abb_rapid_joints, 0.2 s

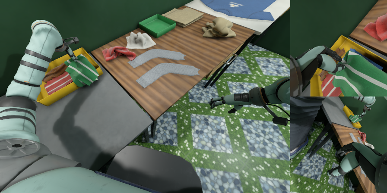R joints 42 79 -38 116 123 -67 -28, 426 -240 842, 0 -1 -100, 15 99 -1, 61, tips 13 3 105, 18 77 106, 4 77 105. L joints 32 62 5 91 72 -115 88, 532 539 900, -4 -4 -100, -65 -76 5, 15, tips 14 -31 105, 19 -43 103, 4 -73 105. Torso joints 186. Base. Head 14 49. Camera 169 20 1287, 48 16 -86, 24 -97 -5
T_ROB_R: MoveAbsJ [42.0,79.0,-38.4,115.8,122.6,-67.0,-27.6], vmax, fine, tool0;
T_ROB_R: g_MoveTo 61.1;
T_ROB_R: Set_thumb [12.9,3.0,105.1];
T_ROB_R: Set_index [17.8,76.6,105.7];
T_ROB_R: Set_middle [3.5,76.7,105.5];
T_ROB_L: MoveAbsJ [32.0,62.0,5.4,91.2,72.3,-115.2,88.4], vmax, fine, tool0;
T_ROB_L: g_MoveTo 14.9;
T_ROB_L: Set_thumb [13.9,-30.8,104.8];
T_ROB_L: Set_index [18.6,-43.3,102.5];
T_ROB_L: Set_middle [3.6,-73.2,105.3];
Set_torso [185.9];
Set_base [0.0,0.0,0.0];
Set_head [14.3,48.6];

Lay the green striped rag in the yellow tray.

T_ROB_R: g_MoveTo 61.4;
T_ROB_R: Set_thumb [13.0,3.1,104.9];
T_ROB_R: Set_index [17.8,76.0,105.7];
T_ROB_R: Set_middle [3.5,76.5,105.4];
T_ROB_L: MoveAbsJ [32.3,61.8,5.3,90.4,71.7,-114.4,87.6], vmax, fine, tool0;
T_ROB_L: g_MoveTo 0.0;
T_ROB_L: Set_thumb [15.2,-37.5,103.4];
T_ROB_L: Set_index [17.2,-35.7,98.9];
T_ROB_L: Set_middle [3.6,-73.0,105.3];
Set_head [14.2,48.6];
